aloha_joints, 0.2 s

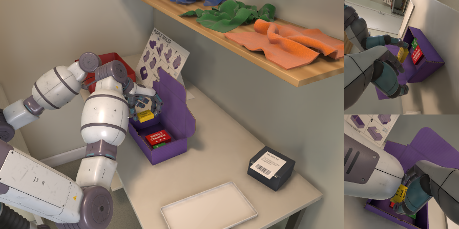R joints 38 2 -53 106 -6 -96 49, 579 174 132, 2 1 -100, 100 5 2, 59, tips 21 17 153, 30 96 155, 6 97 154. L joints 8 18 9 121 53 -72 -88, 589 269 138, 67 9 -74, -19 98 -6, 40, tips 22 -28 153, 30 -88 155, 6 -88 154. Torso joints 548. Base. Camera 264 -706 779, 36 73 -58, 89 -45 -1
[0.144, 0.316, 0.163, 2.109, 0.922, -1.249, -1.529, 0.33, 0.022, -0.028, 0.153, 0.030, -0.088, 0.155, 0.006, -0.088, 0.154, 0.671, 0.041, -0.917, 1.855, -0.112, -1.671, 0.860, 0.50, 0.021, 0.017, 0.153, 0.030, 0.096, 0.155, 0.006, 0.097, 0.154, 0.548, 0.000, 0.000, 0.000]

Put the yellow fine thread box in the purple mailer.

[0.098, 0.318, 0.112, 2.041, 1.000, -1.062, -1.855, 0.33, 0.022, -0.028, 0.154, 0.030, -0.088, 0.155, 0.006, -0.088, 0.154, 0.697, 0.083, -0.941, 1.967, -0.183, -1.681, 0.866, 0.48, 0.022, 0.018, 0.153, 0.030, 0.095, 0.154, 0.006, 0.097, 0.154, 0.548, 0.000, 0.000, 0.000]
